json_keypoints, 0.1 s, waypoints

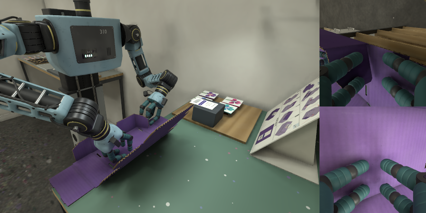R 438 -147 20, -1 50 -87, -2 87 50, 13, tips 18 -12 128, 19 17 130, -19 17 130, -19 -12 129. L 372 44 32, 0 -71 -71, -1 71 -71, 23, tips 19 20 131, 19 -20 131, -19 -19 130, -19 20 131. Base. Camera 803 -405 416, -55 70 -45, 77 63 3
{"right": {"points": [439.0, -206.9, 123.9, 438.4, -161.3, 11.7, 437.6, -132.7, 28.2], "thumb": [18.5, -12.0, 128.5], "index": [18.6, 17.2, 130.4], "middle": [-18.6, 17.2, 130.4], "ring": [-18.6, -11.9, 128.7]}, "left": {"points": [371.5, 128.7, 116.7, 371.3, 59.0, 16.6, 371.8, 28.3, 47.4], "thumb": [18.7, 19.6, 130.9], "index": [18.6, -20.0, 131.3], "middle": [-18.6, -18.7, 130.3], "ring": [-18.6, 20.4, 131.2]}, "base": [0.0, 0.0, 0.000]}

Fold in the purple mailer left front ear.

{"right": {"points": [437.6, -206.3, 120.6, 436.8, -163.8, 6.7, 435.8, -130.4, 25.7], "thumb": [18.5, -17.3, 130.4], "index": [18.6, 17.3, 130.4], "middle": [-18.6, 17.3, 130.3], "ring": [-18.6, -17.3, 130.6]}, "left": {"points": [394.9, 96.8, 117.4, 396.1, 27.6, 16.9, 397.0, -3.8, 48.2], "thumb": [18.7, 19.1, 130.8], "index": [18.6, -20.5, 131.7], "middle": [-18.6, -20.1, 130.5], "ring": [-18.6, 20.6, 131.1]}, "base": [-0.3, -0.1, 0.000]}
